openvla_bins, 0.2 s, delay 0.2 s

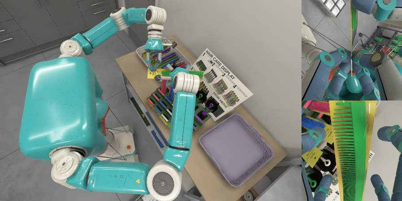R 117 -115 672, 2 -30 95, 74 -64 -22, 86, tips 0 -50 123, 50 0 123, 0 50 123, -50 0 123. L 12 -146 675, -4 95 30, 71 24 -66, 0, tips 0 6 122, 6 0 122, 0 -6 123, -6 0 123. Base. Camera 981, 4 -46 -89

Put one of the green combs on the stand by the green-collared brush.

128 128 128 128 128 128 143 128 130 128 125 128 128 128 125 128 131 128 128 128 128 128 128 128 128 0 128 128 128 128 128 128 128 128 128 128 128 128 128 128 128
